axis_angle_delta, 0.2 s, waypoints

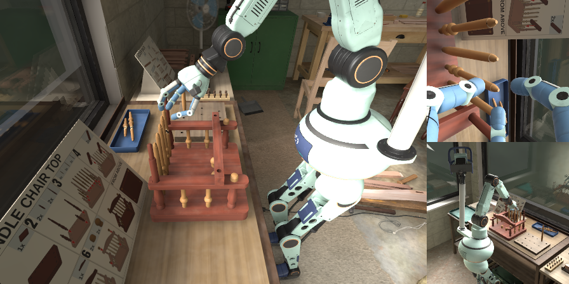R 545 76 275, 67 12 -73, 67 -52 53, 34, tips 0 -25 146, 21 13 147, -22 13 147. Base. Camera 439 707 633, -3 -79 -61, -100 3 1

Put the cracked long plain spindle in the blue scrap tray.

position: -0.4 -1.8 -1.1; rotation: 0.74 -0.27 -0.62 14.1; gripper: 3.4; index: 0.0 0.0 0.0; middle: 0.0 0.0 0.0
base: 0.0 0.0 0.0
